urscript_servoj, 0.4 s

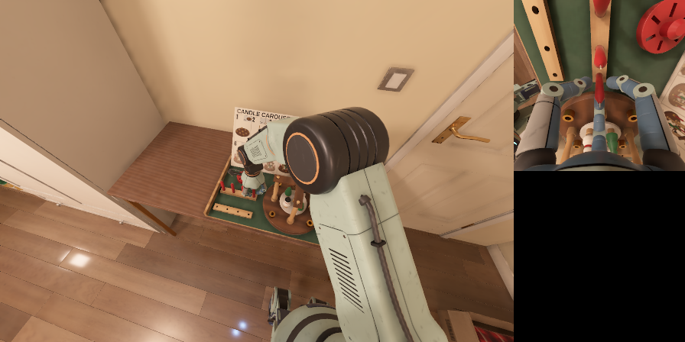R joints -38 42 94 -8 39 74, 409 338 75, 1 0 -100, 87 -49 1, 26, tips 0 -21 147, 18 11 147, -18 10 147. Torso joints 282. Base. Camera 44 228 743, 57 15 -81, 25 -97 0
servoj([-0.6666, 0.7282, 1.6347, -0.1411, 0.6768, 1.2847])
rq_move(208)
set_thumb([0.000, -0.021, 0.147])
set_index([0.018, 0.011, 0.147])
set_middle([-0.018, 0.010, 0.147])
set_torso([0.282])
set_base([0.000, 0.000, 0.0000])

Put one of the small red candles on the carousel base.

servoj([-0.6664, 0.7348, 1.6351, -0.1431, 0.6679, 1.2858])
rq_move(240)
set_thumb([0.000, -0.012, 0.147])
set_index([0.010, 0.005, 0.147])
set_middle([-0.010, 0.006, 0.147])
set_base([0.000, 0.000, -0.0001])
